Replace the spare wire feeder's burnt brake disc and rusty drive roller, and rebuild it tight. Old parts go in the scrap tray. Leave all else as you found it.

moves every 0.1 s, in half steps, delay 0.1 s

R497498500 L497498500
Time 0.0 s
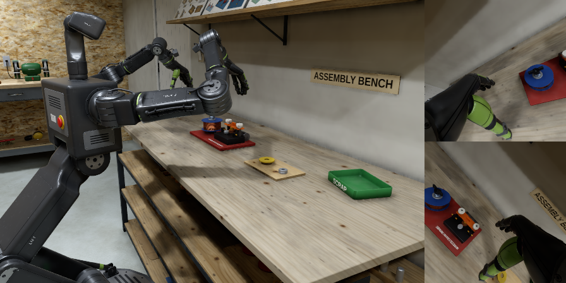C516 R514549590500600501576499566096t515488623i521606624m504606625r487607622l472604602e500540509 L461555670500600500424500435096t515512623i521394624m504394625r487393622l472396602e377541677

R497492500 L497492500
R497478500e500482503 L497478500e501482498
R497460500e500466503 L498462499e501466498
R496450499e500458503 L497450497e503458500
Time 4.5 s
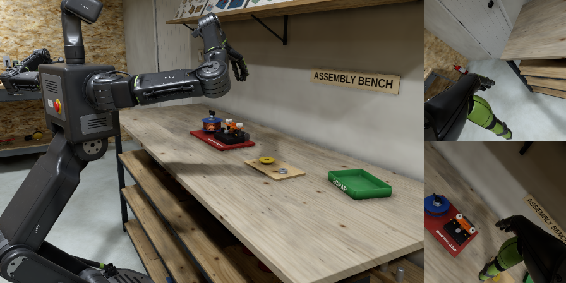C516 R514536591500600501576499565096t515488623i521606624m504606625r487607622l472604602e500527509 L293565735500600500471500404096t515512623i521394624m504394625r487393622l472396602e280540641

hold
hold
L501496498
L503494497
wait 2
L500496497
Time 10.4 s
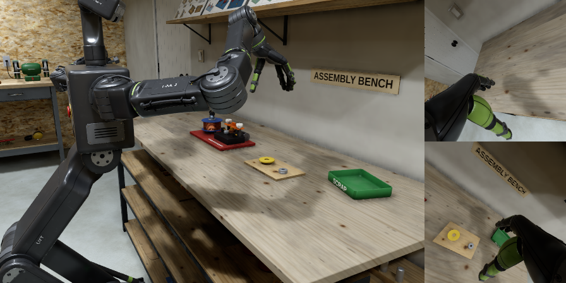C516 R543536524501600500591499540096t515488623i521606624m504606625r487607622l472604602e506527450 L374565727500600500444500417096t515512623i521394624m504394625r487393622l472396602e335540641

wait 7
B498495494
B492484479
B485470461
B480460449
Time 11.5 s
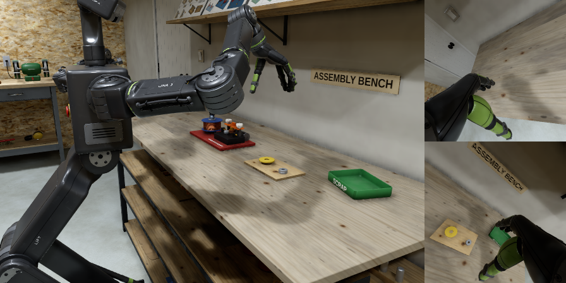C516 R542536511500600499594500535096t515488623i521606624m504606625r487607622l472604602e500527436 L386566723500600499439499421096t515512623i521394624m504394625r487393622l472396602e341540637

B479457447
B482462453
B488474468
B496488485
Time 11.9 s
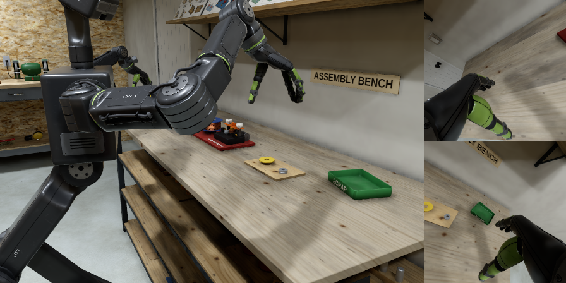C516 R537536469501600502598499522096t515488623i521606624m504606625r487607622l472604602e486527407 L411563701500600501429501430096t515512623i521394624m504394625r487393622l472396602e355540628

B503491488
B510482475
B515468457
B518456444
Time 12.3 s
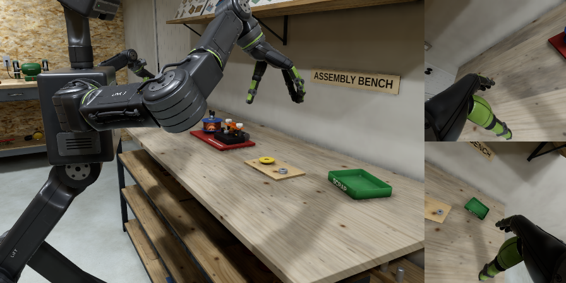C516 R538535459501600499599499515096t515488623i521606624m504606625r487607622l472604602e483527394 L430567698500600499424500435096t515512623i521394624m504394625r487393622l472396602e369540624

B520448436
B520446435
B519450438
B517458447
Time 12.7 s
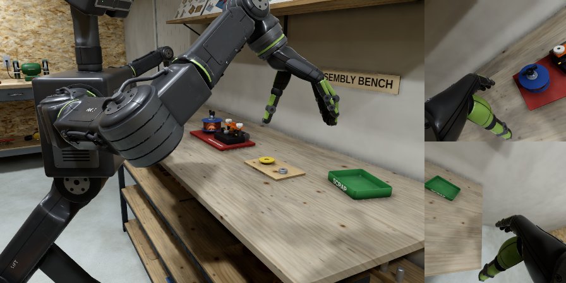C516 R540536408500600501600500495096t515488623i521606624m504606625r487607622l472604602e473527360 L479564665499600501413500451096t515512623i521394624m504394625r487393622l472396602e405540607

B513470460
B507483477
hold
hold
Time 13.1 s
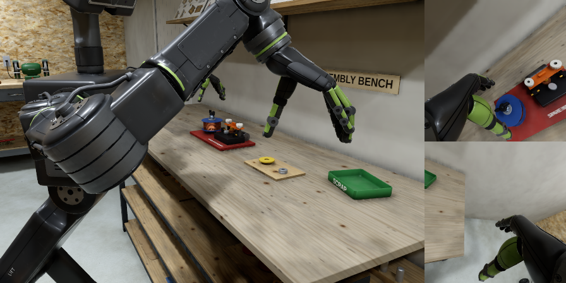C516 R537536390501600501599499487096t515488623i521606624m504606625r487607622l472604602e466527347 L497564650500600501409500458096t515512623i521394624m504394625r487393622l472396602e419540598

hold
hold
hold
hold
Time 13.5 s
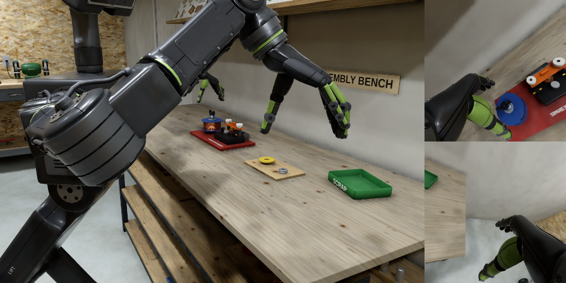C516 R537535392501600500599499487096t515488623i521606624m504606625r487607622l472604602e467527347 L496565652500600500409500458096t515512623i521394624m504394625r487393622l472396602e418540599

hold
hold
hold
hold
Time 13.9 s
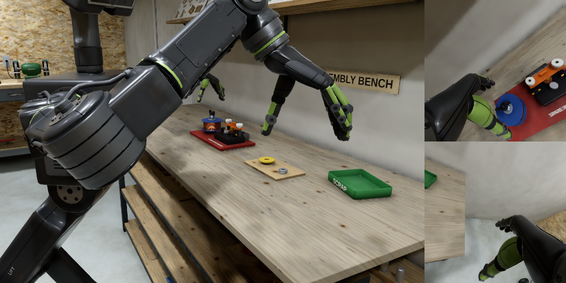C516 R537535392501600500599499487096t515488623i521606624m504606625r487607622l472604602e467527347 L496565652500600500409500458096t515512623i521394624m504394625r487393622l472396602e418540599

hold
Li498500500m500512501r500507501l500501501
Li496500500m500543488r500533498l502518507
Li495500500m501558464r502561474l505549500
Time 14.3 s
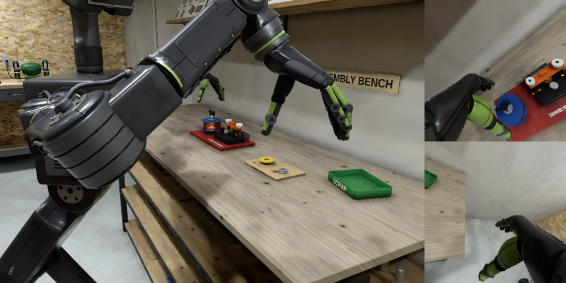C516 R537536391501600500599499487096t515488623i521606624m504606625r487607622l472604602e467527347 L497565652500600500409500458093t515512623i519394624m504413624r487406623l472401605e418540599

Lm502542455r502553453l507562474
Li498500500m502518467r504528453l505542452
Ll503514463
Lm500502493l500498483
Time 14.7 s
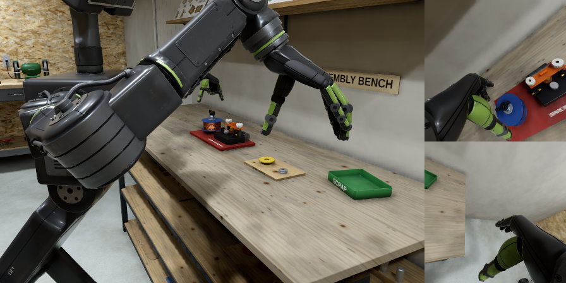C516 R537536392501600500599499487096t515488623i521606624m504606625r487607622l472604602e467527347 L496565652500600500409500458072t515512623i515395624m506456579r490460571l478462566e418540599

Ll500499495
L496504505t500490501i500510501m500500497r500500496l501500496
L489516519500498500500t500488501i500511501
L485534527500496500500t500486501i500514501
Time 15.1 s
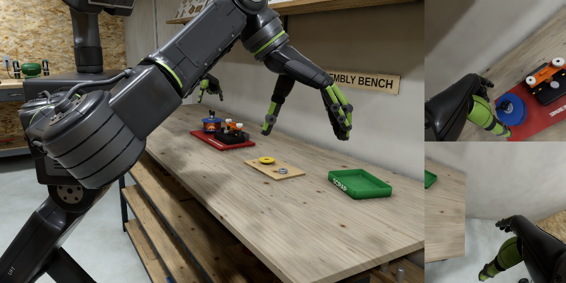C516 R537536391501600500599499487096t515488623i521606624m504606625r487607622l472604602e467527347 L496566654500600500410500457059t515504624i515404625m506457575r490460567l479461560e418540599

L489550519t500488500i500513500
L492554509t500487500i500513500
L496544502t500495500i500504500
L498528499t501477497i501522497m500500498r500499498l500499499
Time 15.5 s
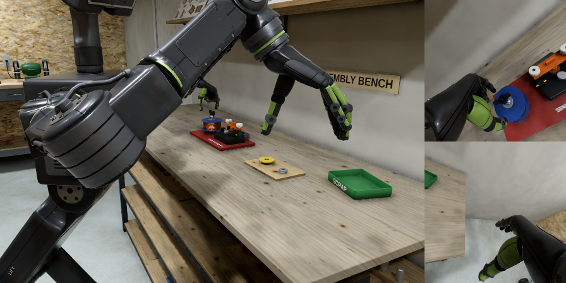C516 R537535392501600500599499487096t515488623i521606624m504606625r487607622l472604602e467527347 L494577657500600500410500456038t515490624i515418625m506457574r490460566l479461559e417542598

L500512497t500496500i500503500m500499500r500499500l500500501
Lt500494500i500507500m500499500l500500501
Lt499507501i499493501m500500501
Li500494500
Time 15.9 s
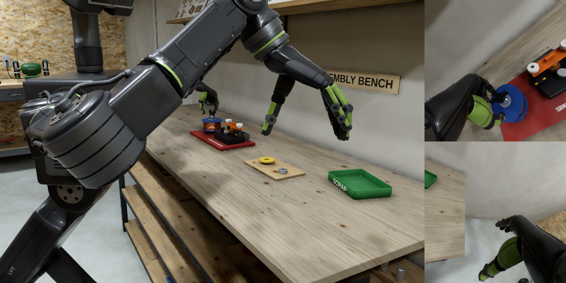C516 R537536392501600500599499487096t515488623i521606624m504606625r487607622l472604602e467527347 L494579657500600500410500456027t515482624i515424625m506456574r490460566l479461560e416542598

L496496502t500504500i500494500
L491496508500498500500i500499500
L485496511i500501500
L481498507
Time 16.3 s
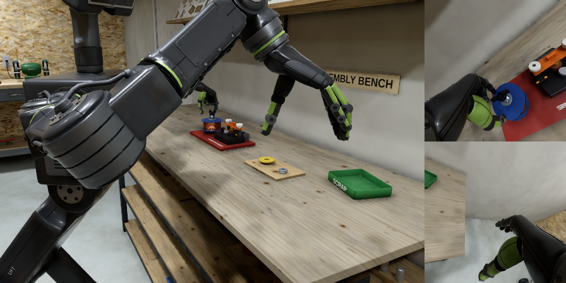C516 R537536392501600500599499487096t515488623i521606624m504606625r487607622l472604602e467527347 L492579659500600500410500455033t515486624i515420625m506456574r490460566l479461560e416542598

L477498502i500501500
L478496494
L476496487
L473498479500498500500
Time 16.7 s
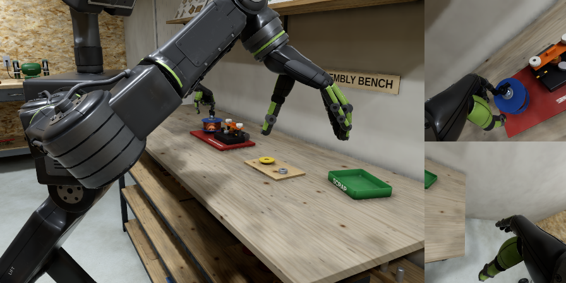C516 R537536392501600500599499487096t515488623i521606624m504606625r487607622l472604602e467527347 L488579658500600500410500455034t515486624i515417625m506456574r490460566l479461560e412543597

L475498471500494500500i500504500
L485496463500494500500i501505500
L497496460500494500500i501506500
L513496461500494500500i501506500
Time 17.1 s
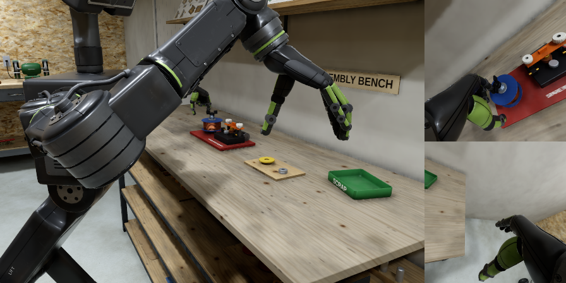C516 R536535392501600500599499487096t515488623i521606624m504606625r487607622l472604602e467527347 L484579652500600500413500451033t515486624i515420625m506456574r490460566l479461560e405543594

L525498466500496500500
L534498476498496499500e512502505
L539498489500496500500e523500510
L540498500500496500500i501499500e529498512
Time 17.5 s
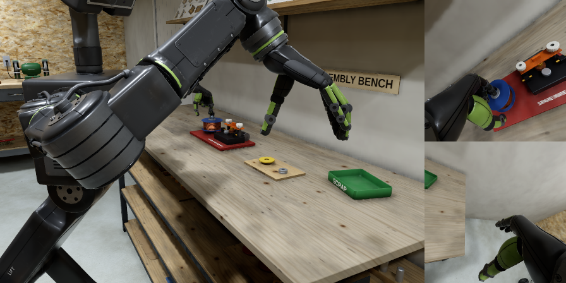C516 R536535392501600500599499487096t515488623i521606624m504606625r487607622l472604602e467527347 L491579647500600500415500448030t515486624i515425625m506456574r490460566l479461560e406543595

L535498515500494500500i501497500
L527498524500494500500i500496500
L516496530500494500500i500495500
L502498534500494500500i499495500
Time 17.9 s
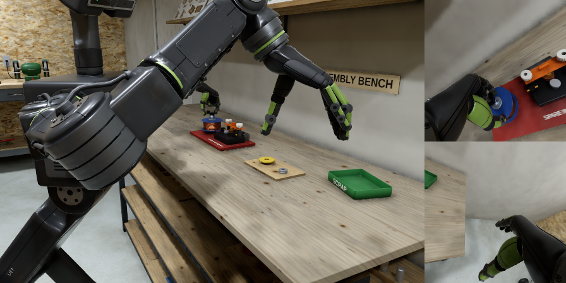C516 R537535392501600500599499487096t515488623i521606624m504606625r487607622l472604602e467528347 L497579651500600500417500444031t515486624i516424625m506456574r490460566l479461560e413542597

L488498532500494500500i499495500
L476496527502494501500
L469496518502494501500i499496500
L462496507500494500500
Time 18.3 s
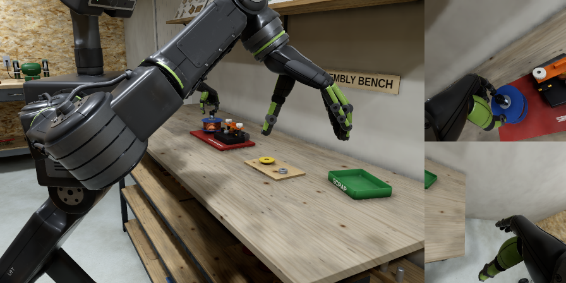C516 R537536392501600500599499487096t515488623i521606624m504606625r487607622l472604602e467528347 L493579657500600500419500441033t515486624i516418625m506456574r490460566l479461560e414541598

L463496494500494500500i499500500
L465498483500494500500i499502500
L474498472500494500500i499504500
L483498464500494500500i499505500
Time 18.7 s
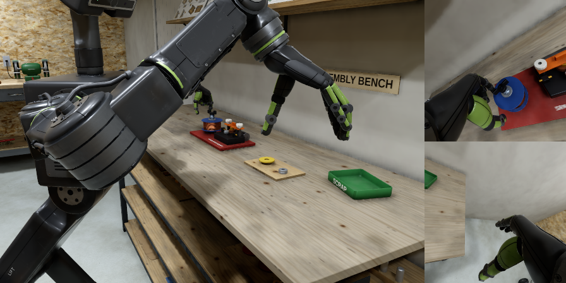C516 R537535392501600500599499487096t515488623i521606624m504606625r487607622l472604602e467528347 L486579655500600500422500438035t515486624i514416625m506456574r490460566l479461560e407541595

L497496460500494500500i500506500e479504490
L509496460500496500500i501506500
L523498464500496500500i501506500
L531498474500496500500
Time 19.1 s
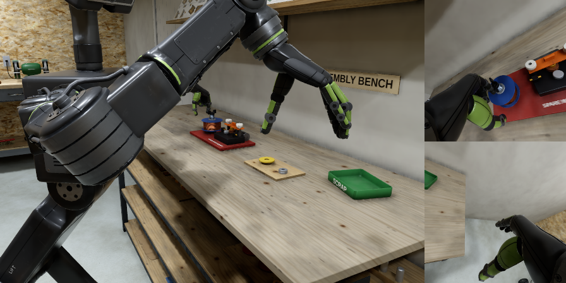C516 R536536392501600500599499488096t515488623i521606624m504606625r487607622l472604602e466527347 L487579647500600500425500434032t515486624i514421625m506456574r490460566l479461560e403541594

L539496483500496500500i502503500
L541498499500494500500
L538498512500494500500i501499500
L528498522500496500500i501497501
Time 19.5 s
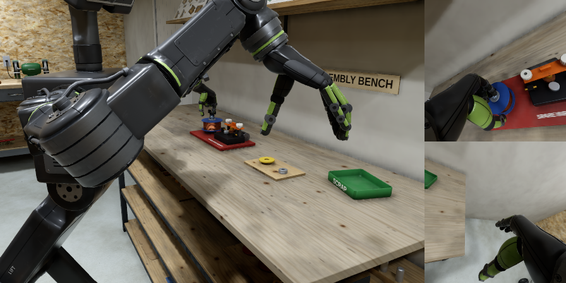C516 R536535392501600500599499487096t515488623i521606624m504606625r487607622l472604602e466527347 L495579647500600500427500431030t515486624i515426625m506456574r490460566l479461560e409540596

L519498530500496500500i500495501
L507498535500494500500i500495501
L492498533500494500500i499495500
L481496528500494500500i499496500
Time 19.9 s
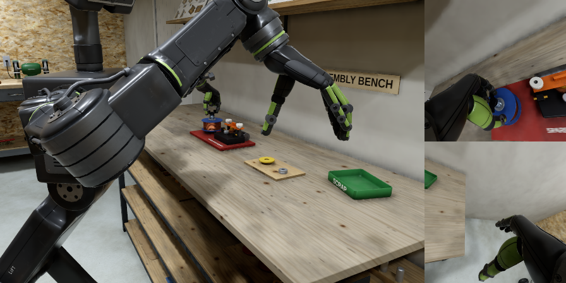C516 R537536392501600500599499487096t515488623i521606624m504606625r487607622l472604602e466527347 L497579654500600499430500429031t515486624i516422626m506456574r490460566l479461560e415539598

L472496520502494501500i499496499
L462496510502494501500
L460496497501494498500e467508490
L463496484501494498500i499500500e464510487
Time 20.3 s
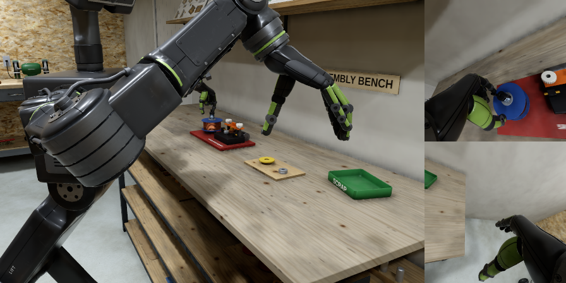C516 R537536392501600500599499487096t515488623i521606624m504606625r487607622l472604602e467527347 L491579656500600500433500426034t515486624i516417625m506456574r490460566l479461560e411540597

L470496474500494500500i499502500
L482496466500494500500i499503500
L494500461499494502500i500505500
L507498461499494502500i500506500
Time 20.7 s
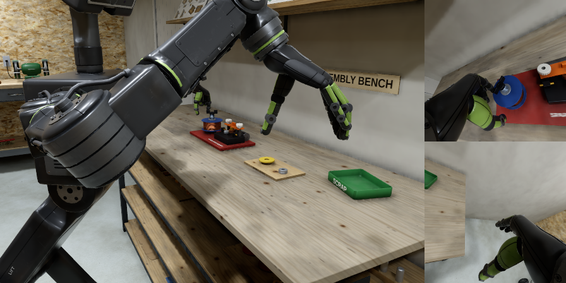C516 R536535392501600500599499487096t515488623i521606624m504606625r487607622l472604602e467527347 L486579650500600500437500423035t515486624i514416625m506456574r490460566l479461560e404540594

L512496468500496500500i501507500
L509496481i501506500
L504498493i501505500
hold
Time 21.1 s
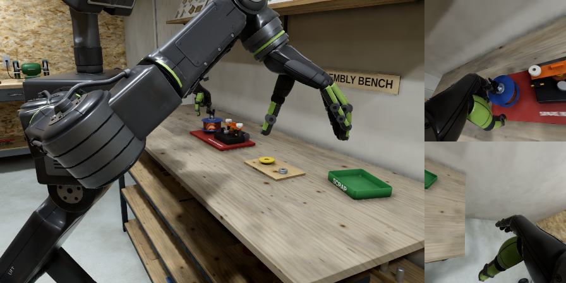C516 R536535392501600500599499487096t515488623i521606624m504606625r487607622l472604602e467527347 L488578646500600500438500421032t515486624i514422625m506456574r490460566l479461560e404539594

Li501502500
L503498497
L514498491500498500500
L529498485500496500500i501500500
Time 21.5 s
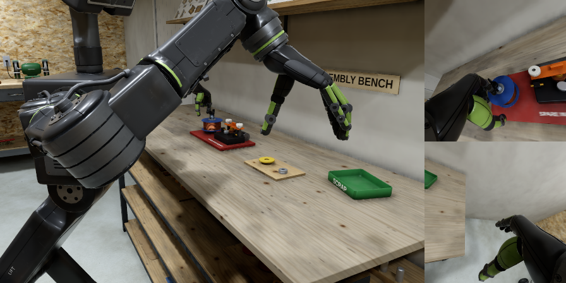C516 R536535392501600500599499487096t515488623i521606624m504606625r487607622l472604602e467527347 L489578646500600500439500421031t515486624i514423625m506456574r490460566l479461560e404539594

L539496489500496500500
L540496500500494500500i502499501
L535498515500494500500i501498501
L529498525500494500500i501497501
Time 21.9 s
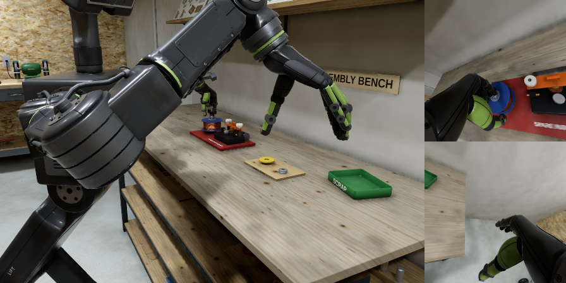C516 R536536391501600500599499487096t515488623i521606624m504606625r487607622l472604602e467527347 L497578646500600500442500418031t515486624i516424626m506456574r490460566l479461560e411538597

L515498532i500496500
L502498534502496501500i500495500
L490498533502494501500
L478496528500492500500i499496500
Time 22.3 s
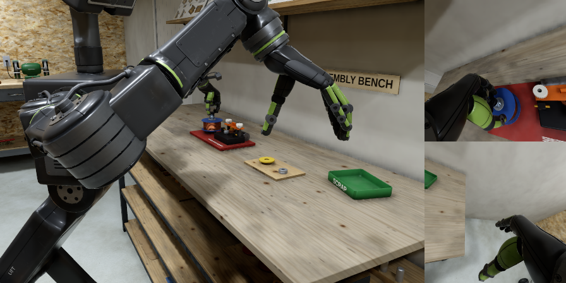C516 R537536392501600500599499487096t515488623i521606624m504606625r487607622l472604602e467527347 L498579653500600500445500417032t515486624i516421626m506456574r490460566l479461560e416538598

L469496518e484506497
L462496507500494500500i498497499e475508489
L461496493500494500500
L466496481500494500500i499500499
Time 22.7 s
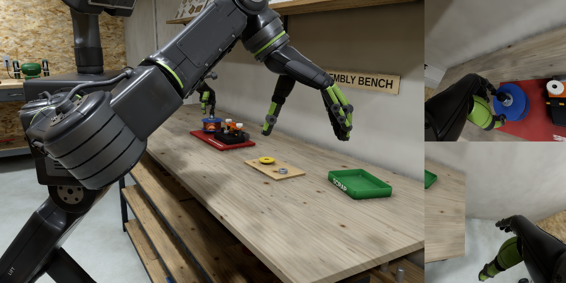C516 R537535392501600500599499487096t515488623i521606624m504606625r487607622l472604602e467527347 L491578655500600499449500414034t515486624i515417625m506456574r490460566l479461560e412539597

L474498472502494501500i499502500
L483496464500494500500i499504500
L497498460500494500500i500505500
L510498461500494500500i500506500
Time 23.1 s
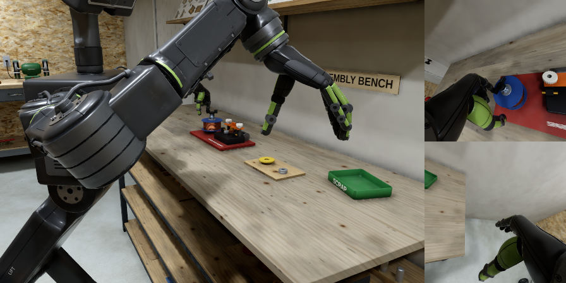C516 R537535392501600500599499487096t515488623i521606624m504606625r487607622l472604602e467527347 L488578649500600500453500412035t515486624i514417625m506456574r490460566l479461560e406538595

L523498467500494500500i501506500
L532496475500496500500i501506500
L539496486500496500500
L542496497500496500500i502504500
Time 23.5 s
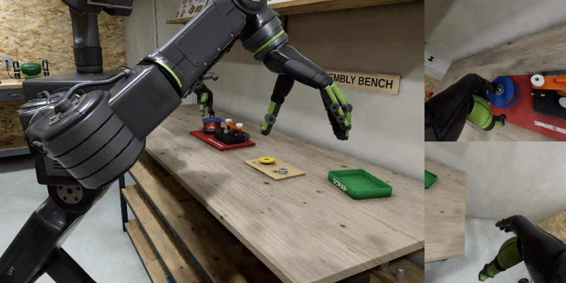C516 R536535392501600500599499487096t515488623i521606624m504606625r487607622l472604602e467527347 L492578644500600500456500410032t515486624i514422625m506456574r490460566l479461560e408538596

L538498512500496500500
L531498522500494500500i501499501
L519498530500494500500i500497501
L507498535500496500500i500495501
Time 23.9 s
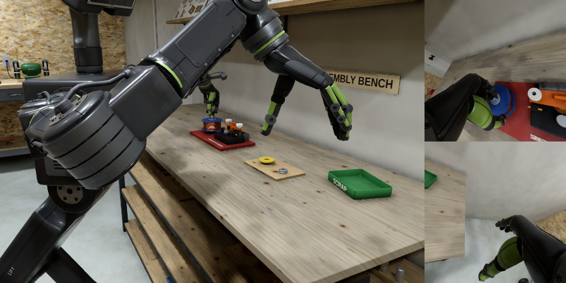C516 R537536391501600500599499487096t515488623i521606624m504606625r487607622l472604602e467527347 L500578648500600500460500408030t515486624i516426625m506456574r490460566l479461560e418537599

L491498535500496500500i500495500e510506504
L481498531500494500500i500495500e500508500
L472498520500494500500i499495500
L465496509500494500500
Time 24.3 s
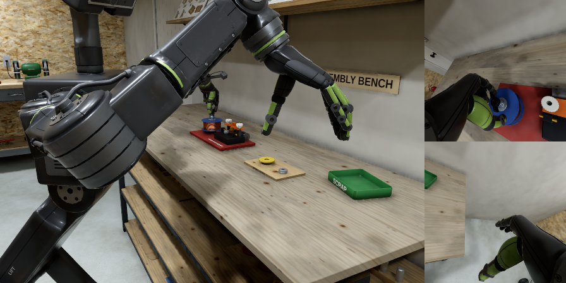C516 R537536392501600500599499487096t515488623i521606624m504606625r487607622l472604602e467527347 L497578654500600499464499407032t515486624i516422626m506456574r490460566l479461560e418538599

L464496495503494500500i499496500
L471496485503494500500
L501498498500496500500
L537498516i500502500
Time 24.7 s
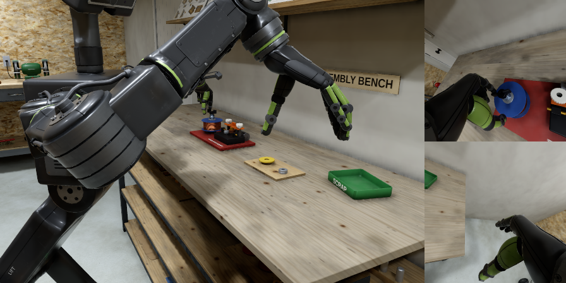C516 R536535392501600500599499487096t515488623i521606624m504606625r487607622l472604602e467527347 L492578654500600500467500405034t515486624i515418626m506456574r490460566l479461560e415537598

L538500517
Li500502500
L501496498
hold
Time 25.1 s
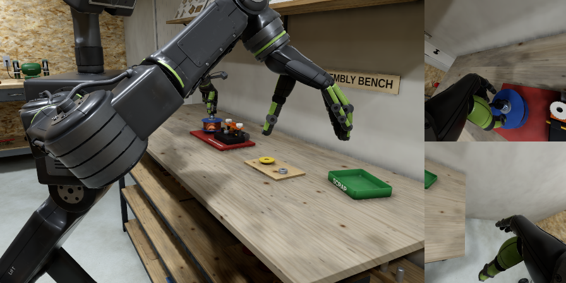C516 R537536392501600500599499487096t515488623i521606624m504606625r487607622l472604602e467527347 L498578657500600500467500406033t515486624i515420626m506456574r490460566l479461560e420537599

hold
hold
L501502498t500495500i500505500
L501504498
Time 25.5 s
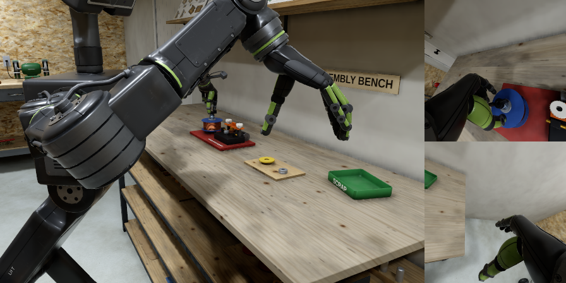C516 R537536392501600500599499487096t515488623i521606624m504606625r487607622l472604602e467527347 L497578656500600500467500406033t515486624i515420626m506456574r490460566l479461560e420537599

Li500506500
Lt500496500i500506500
Lt500496500i500506500
Lt500496500i500506500
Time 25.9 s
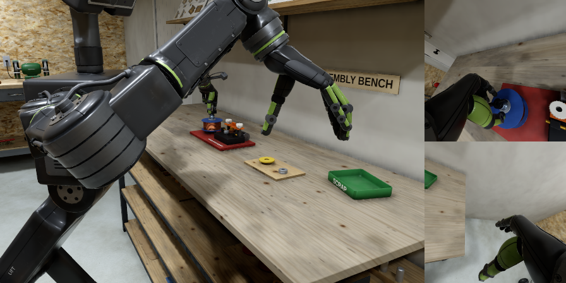C516 R537536392501600500599499487096t515488623i521606624m504606625r487607622l472604602e467527347 L498579656500600500467500406022t515479624i515429626m506456574r490460566l479461560e420537599

Lt500496500i500506500
Lt500496500i500507500
Lt500496500i500507500
Lt499496500i500507500
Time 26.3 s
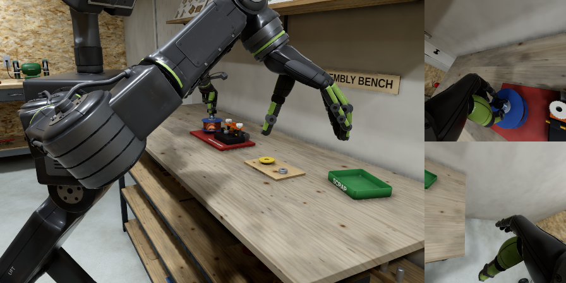C516 R537536392501600500599499487096t515488623i521606624m504606625r487607622l472604602e467527347 L498579657500600500467500406014t515475624i515436626m506456574r490460566l479461560e420537599

Lt500495500i500502499
Lt500495500i500501499
L498498496t500499500i501506499
Lt500496499i501511498m500500499r500500499l500500499
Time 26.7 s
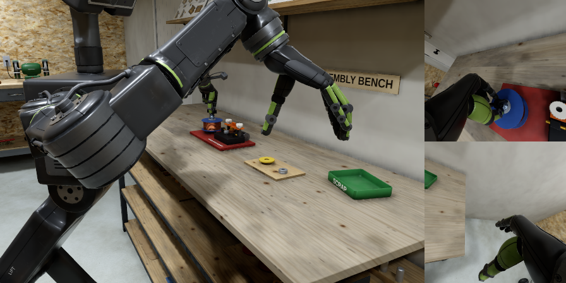C516 R537536392501600500599499487096t515488623i521606624m504606625r487607622l472604602e467527347 L498579656500600500467500406010t515471625i515436627m506456574r490460566l479461560e420537599

Lt500492498i502516496m500500497r500500497l500500497
Lt501489497i503517495l501500497
Lm500500497r500500497
Lm500500497r500500497l501499497
L497494497m500500497
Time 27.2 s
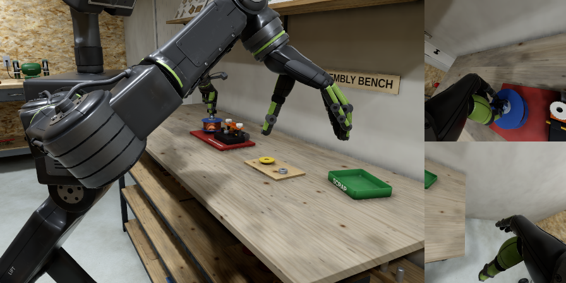C516 R537536392501600500599499487096t515488623i521606624m504606625r487607622l472604602e467527347 L498579657500600500467500405009t515471624i516438626m506456571r490460563l479461557e420537599

L489476504500502500500m500500497r500500497l500500498
L477460514500506500500m500500497r500500497l500500498
L453468533500512500500
L434486551500518500500i501514496m500500497r500499497l500499498
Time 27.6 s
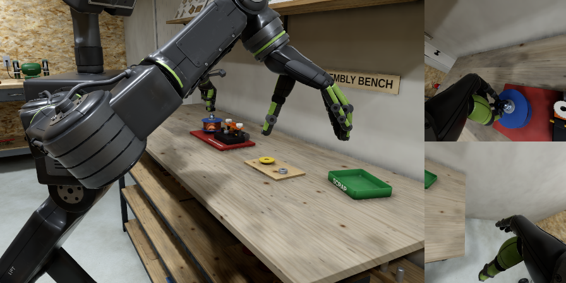C516 R537536391501600500599499487096t515488623i521606624m504606625r487607622l472604602e467527347 L494574659500600500464500407010t515472625i516439626m506456567r490460559l479460553e418537599

L425500559500520500500e471512493
L426512558500520500500i502513496m500500497e480520493
L433534550500518500500m500499498r499499499l500499499
L446556541501514498500
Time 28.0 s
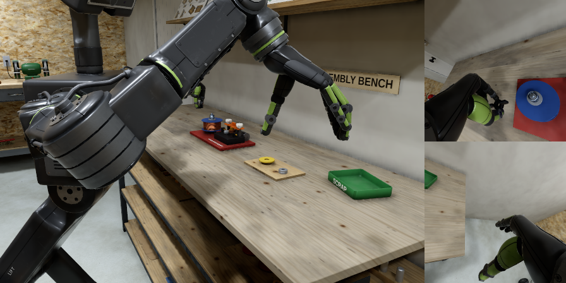C516 R536535392501600500599499487096t515488623i521606624m504606625r487607622l472604602e467527347 L479576672500600499451499413010t515472625i515439626m507456564r490459557l478459552e413540597

L462576528501510498500
L474586517500506500500r500498499
L486586509502504501500
L493580505
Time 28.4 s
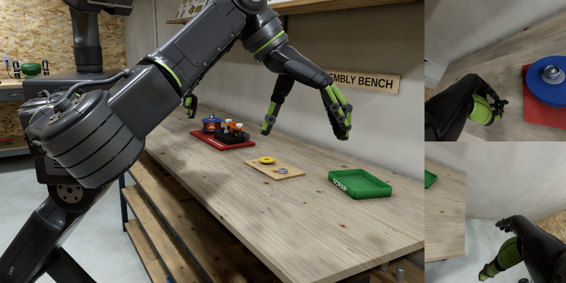C516 R536535392501600500599499487096t515488623i521606624m504606625r487607622l472604602e467527347 L471593678500600499445499416010t515472625i516439626m507455563r490457556l478458551e412546597

L497562500
L498542499
L500520497
L500504497
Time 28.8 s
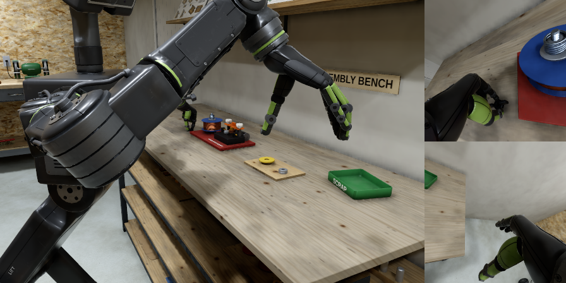C516 R536535392501600500599499487096t515488623i521606624m504606625r487607622l472604602e467527347 L470605678500600500445500416011t515473625i516440626m507455563r490457556l478458551e413549597

hold
hold
L500500497t501490498i501509497
Lt500497499i500503499
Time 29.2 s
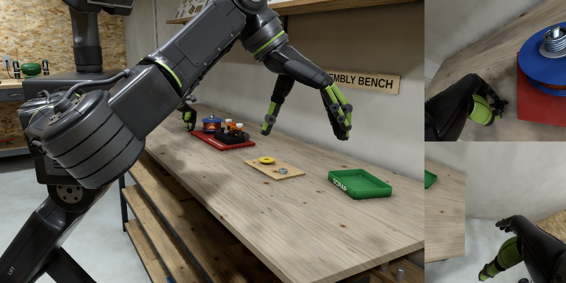C516 R536535392501600500599499487096t515488623i521606624m504606625r487607622l472604602e467527347 L470605678500600501445501416011t515473625i515440626m507455563r490457556l478458551e413549597

Lt500501500i500499500
L500494497t500503500i500496500
L501472496t500504500i499494500
L505444494500502500500t501515499i500481499m500502503r500502504l500501504
